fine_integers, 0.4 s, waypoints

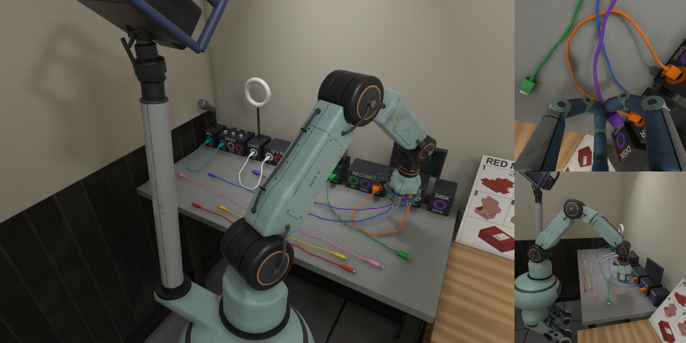R 507 -200 87, 14 6 -99, 99 -6 14, 1, tips 0 0 131, 12 9 131, -9 5 130. Base. Camera -437 -279 786, 70 46 -54, 52 -85 -4
50681,-19991,8676,22395,21146,2181,84,0,-34,13097,1162,890,13122,-889,517,13028,0,0,0

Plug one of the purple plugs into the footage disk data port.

51612,-31061,7738,16393,25354,2623,0,0,935,12299,-260,-162,12013,237,-200,12056,-10,3,1
